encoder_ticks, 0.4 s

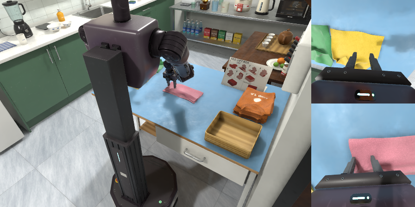R joints 37 -2 -45 48 -44 -64 90, 536 12 822, 14 -2 -99, -13 -99 0, 46. L joints 3 -4 18 101 -23 -96 -85, 480 292 932, 14 0 -99, -99 0 -14, 39. Torso joints 873. Base. Camera -660 -579 1739, 66 41 -63, 49 -87 -6
2464,2023,1531,2591,1551,1319,3073,46,2088,2000,2251,3201,1781,954,1081,39,873,0,0,2048

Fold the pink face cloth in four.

2461,2029,1535,2597,1547,1317,3074,46,2088,2001,2250,3200,1781,954,1081,39,873,0,0,2054
